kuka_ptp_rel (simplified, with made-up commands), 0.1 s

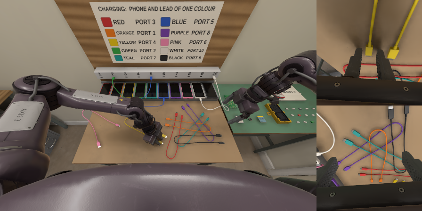R joints 98 83 -95 110 -84 13 35, 410 -359 176, 3 25 -97, -99 13 0, 110. L joints 83 29 -114 115 -48 -4 54, 306 -9 24, -17 -35 -92, 90 -44 0, 24. Torso joints 738. Base. Head 0 55. Camera 127 -2 637, 57 0 -82, 0 -100 0

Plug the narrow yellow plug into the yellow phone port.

L: PTP_REL {A1 -0.22, A2 -0.12, A3 -0.11, A4 -0.39, A5 0.14, A6 0.13, A7 -0.41}
